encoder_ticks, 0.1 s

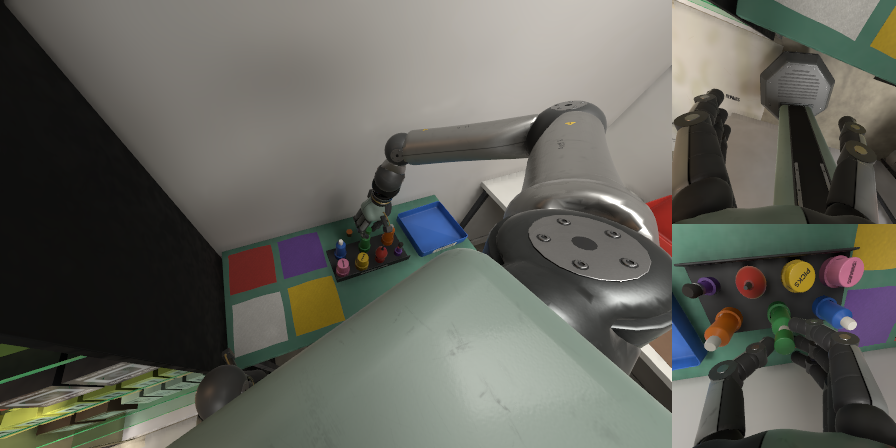R joints 73 72 -100 106 -60 -8 46, 426 -386 134, 5 12 -99, 26 96 13, 19, tips 0 -19 145, 23 14 146, 0 18 147, -23 15 146. L joints -15 31 -54 134 27 -101 123, 211 105 102, 0 0 -100, 0 -100 0, 126, tips 0 76 145, 23 -74 147, 0 -74 147, -23 -74 147. Torso joints 869. Base. Camera 107 -48 806, 48 -32 -82, -55 -83 -1
2883,2870,905,3257,1366,1962,2573,19,0,-19,145,23,14,146,0,18,147,-23,15,146,1877,2406,1435,3575,2358,897,3446,126,0,76,145,23,-74,147,0,-74,147,-23,-74,147,869,0,0,2048

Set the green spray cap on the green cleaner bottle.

2892,2830,903,3257,1314,1924,2625,4,0,-15,144,23,14,146,0,14,146,-23,14,146,1876,2406,1435,3575,2358,897,3445,126,0,76,145,23,-74,147,0,-74,147,-23,-74,147,869,0,0,2048
